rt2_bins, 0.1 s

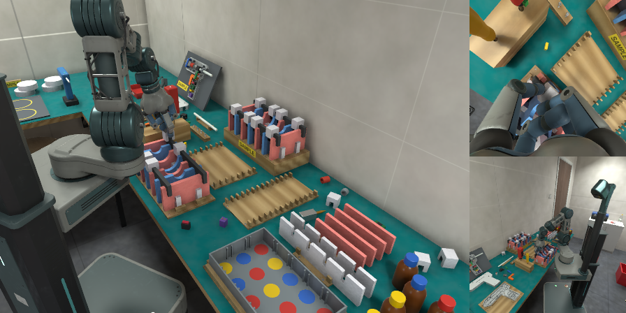R 356 -103 137, 19 -12 -97, -51 -86 1, 26, tips 0 -21 158, -13 0 132, 0 24 158, 23 0 97. Base. Camera -512 -785 699, 77 37 -53, 44 -90 1

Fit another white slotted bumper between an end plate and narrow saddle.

0 128 128 124 128 128 128 215 128 128 128 128 128 128 128 128 128 128 128 128 128 128 128
